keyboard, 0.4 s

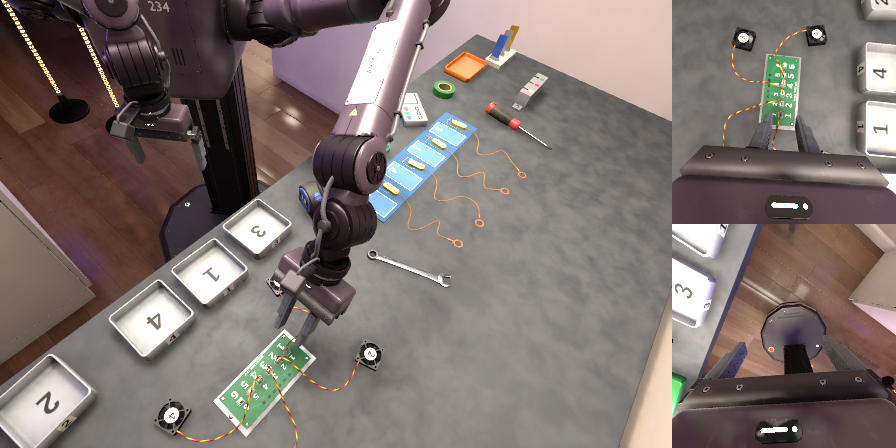R -283 558 541, 0 100 0, -100 0 7, 110. L -25 583 215, -32 86 -38, -77 0 64, 32. Camera 656, 6 81 58, 100 -8 0

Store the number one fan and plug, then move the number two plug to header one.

L> a2 f20 s8 x11
